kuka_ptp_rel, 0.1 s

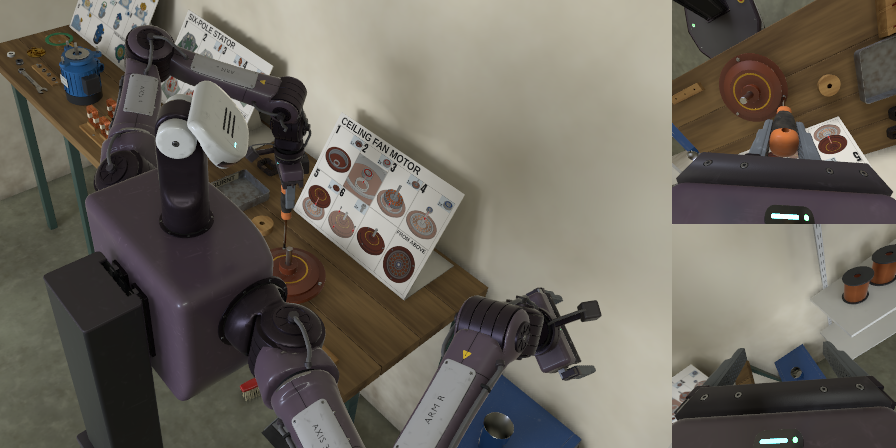R joints 81 112 -53 127 -60 -3 -39, 464 -461 426, 81 -9 -57, -34 -88 -33, 110. L joints 123 51 -126 108 -73 15 116, 469 260 209, 3 -1 -100, 46 89 0, 31. Torso joints 819. Base. Camera -334 -700 1266, 53 52 -67, 75 -65 9

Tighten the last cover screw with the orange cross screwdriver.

L: PTP_REL {A1 1.26, A2 -0.59, A3 -1.72, A4 0.18, A5 1.21, A6 0.88, A7 -10.90}
L: GRIP(21.9)
